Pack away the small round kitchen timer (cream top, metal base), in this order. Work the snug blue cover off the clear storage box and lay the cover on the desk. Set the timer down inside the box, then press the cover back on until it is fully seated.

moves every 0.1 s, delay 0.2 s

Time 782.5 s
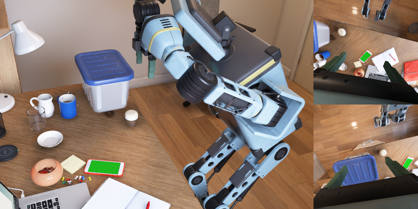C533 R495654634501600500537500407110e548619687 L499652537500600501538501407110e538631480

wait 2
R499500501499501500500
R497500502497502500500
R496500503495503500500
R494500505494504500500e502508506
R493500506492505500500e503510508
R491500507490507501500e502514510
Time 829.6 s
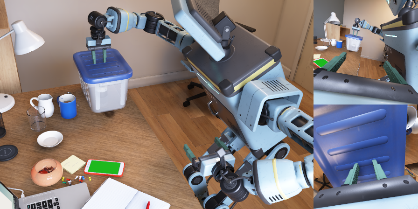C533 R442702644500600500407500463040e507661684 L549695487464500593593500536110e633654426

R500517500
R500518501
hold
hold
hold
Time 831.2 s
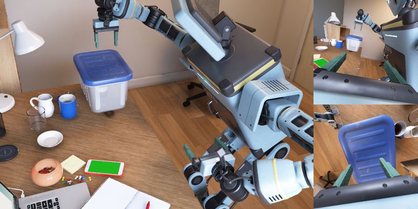C533 R453675639500600500407500463079e507654683 L549695487463500593593500537110e633654426

hold
R500500499
hold
hold
hold
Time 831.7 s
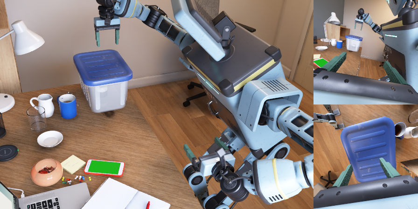C533 R454675639500600500407500463079e507653683 L549695487463500593593500537110e633654426

hold
hold
hold
hold
hold
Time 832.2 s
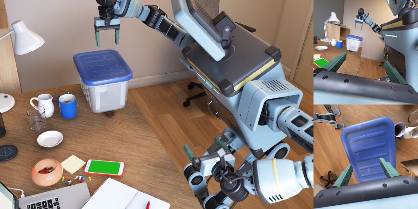C533 R454675639500600500407500463079e507653683 L549695487463500593593500537110e633654426

hold
hold
hold
hold
hold
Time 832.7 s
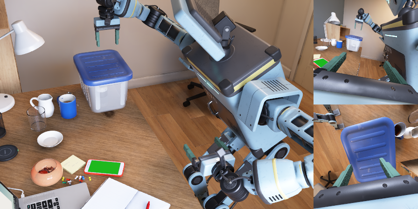C533 R454675639500600500407500463079e507653683 L549695487463500593593500537110e633654426

done
